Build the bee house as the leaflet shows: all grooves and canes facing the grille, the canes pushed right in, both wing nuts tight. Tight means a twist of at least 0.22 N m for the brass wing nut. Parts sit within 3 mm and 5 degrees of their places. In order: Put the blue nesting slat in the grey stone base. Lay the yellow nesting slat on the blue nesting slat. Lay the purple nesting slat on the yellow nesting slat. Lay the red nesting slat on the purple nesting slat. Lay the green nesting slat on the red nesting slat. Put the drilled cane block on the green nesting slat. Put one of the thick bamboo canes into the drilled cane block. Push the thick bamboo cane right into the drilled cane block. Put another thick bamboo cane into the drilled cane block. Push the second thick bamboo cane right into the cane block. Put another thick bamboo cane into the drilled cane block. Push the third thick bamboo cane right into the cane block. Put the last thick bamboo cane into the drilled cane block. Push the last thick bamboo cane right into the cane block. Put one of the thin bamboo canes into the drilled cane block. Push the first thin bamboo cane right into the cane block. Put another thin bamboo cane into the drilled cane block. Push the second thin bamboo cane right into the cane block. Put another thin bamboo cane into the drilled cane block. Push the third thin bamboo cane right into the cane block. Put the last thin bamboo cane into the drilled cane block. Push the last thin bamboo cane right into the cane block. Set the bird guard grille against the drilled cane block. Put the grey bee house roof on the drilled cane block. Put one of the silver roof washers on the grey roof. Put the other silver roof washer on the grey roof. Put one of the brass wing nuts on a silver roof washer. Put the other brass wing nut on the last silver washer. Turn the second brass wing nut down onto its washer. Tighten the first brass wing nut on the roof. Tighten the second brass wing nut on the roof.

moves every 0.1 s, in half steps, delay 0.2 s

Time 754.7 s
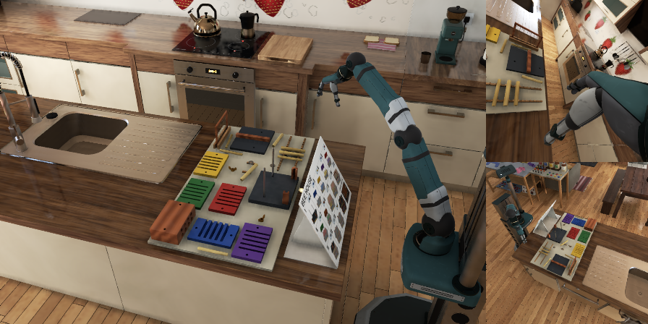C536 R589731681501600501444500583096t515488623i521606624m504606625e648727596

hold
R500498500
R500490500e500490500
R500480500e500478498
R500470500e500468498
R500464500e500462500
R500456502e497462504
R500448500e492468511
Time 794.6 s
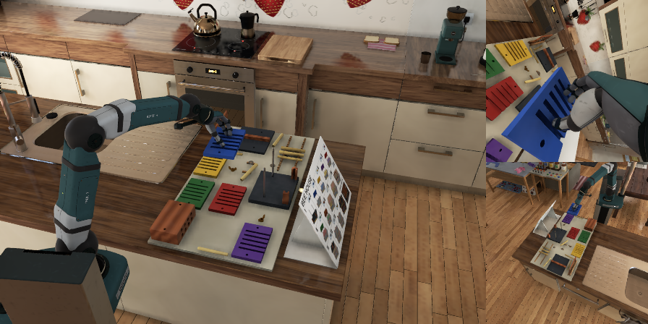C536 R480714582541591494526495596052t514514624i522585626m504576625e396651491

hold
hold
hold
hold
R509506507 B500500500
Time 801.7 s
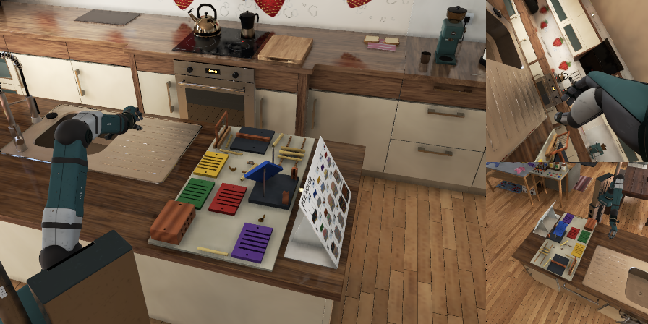C536 R386738648527581553476453585028t515525624i521568625m504569625e376669517

R500498498 B439496565
B435496570
B432496572
B430495574
R500500500 B431495575
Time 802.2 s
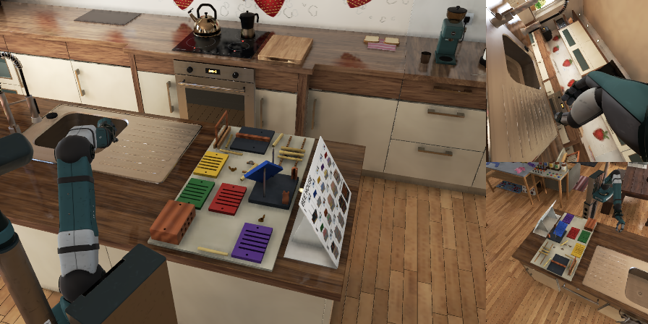C536 R364738624514581557457453577028t515525624i521568625m504569625e385669494

B432495573
B435496569
B440496564
B445497559
B451497552
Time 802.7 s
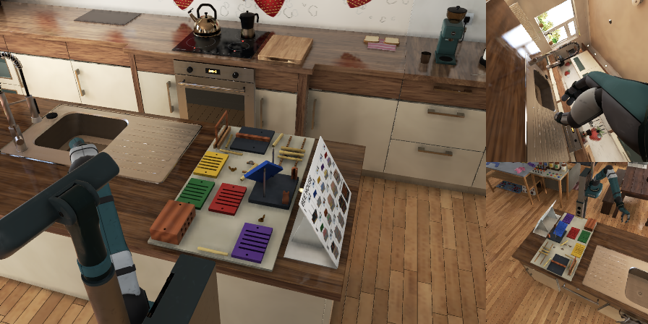C536 R346737590498581559438453562028t515525624i521568625m504569625e401669471

R500502502 B459498543
B468498534
R498502502 B477499524
R498502502 B486499514
R501500504 B494499504
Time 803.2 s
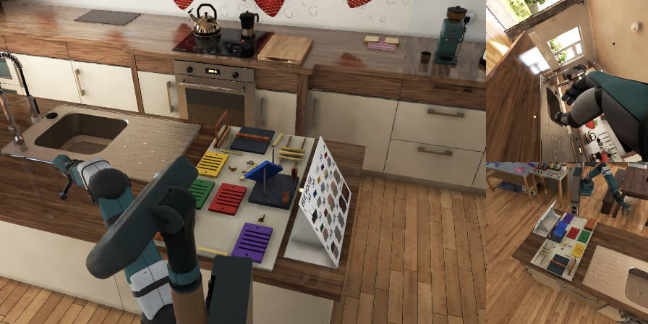C536 R340737565487581558427453550028t515525624i521568625m504569625e416669458

B492499496
B481499489
R504498499 B468500480
B456501469
R504498501 B447501463
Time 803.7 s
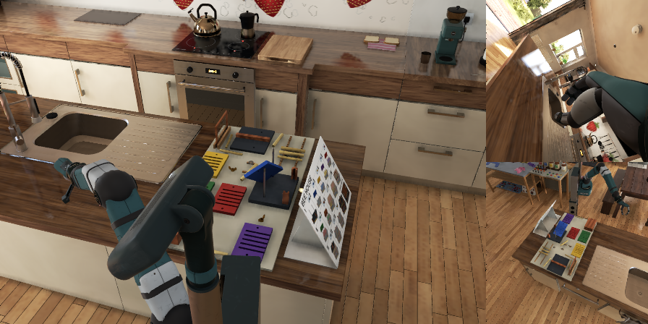C536 R344738563487581558426453549028t515525624i521568625m504569625e422669457

R502500500 B441502459
B437503455
B435503455
B436503457
B440503460
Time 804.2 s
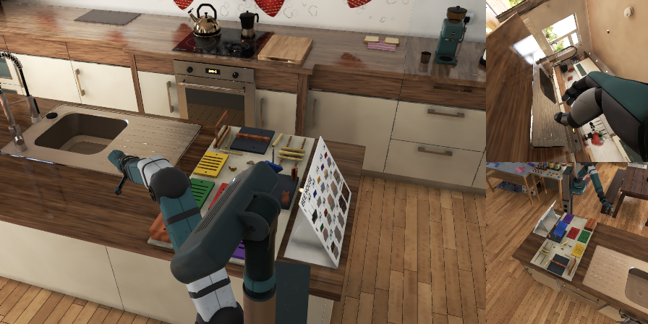C536 R393738574494581559433453557028t515525624i521568625m504569625e457669459

B446503464
B455502471
B466502479
R494502499 B477502486
R494502501 B489501493
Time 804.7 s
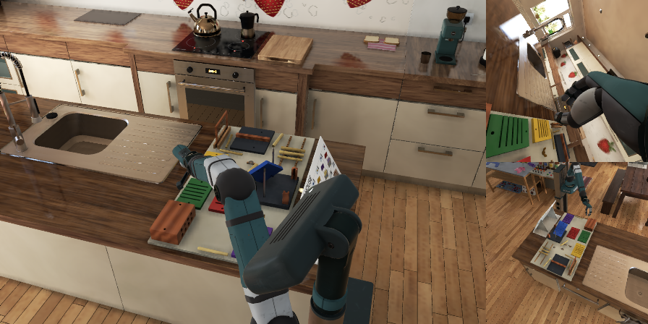C536 R446737579501581559441453566028t515525624i521568625m504569625e494669457

B494501492
B491501477
R506500501 B485502458
B481502447
B480502448
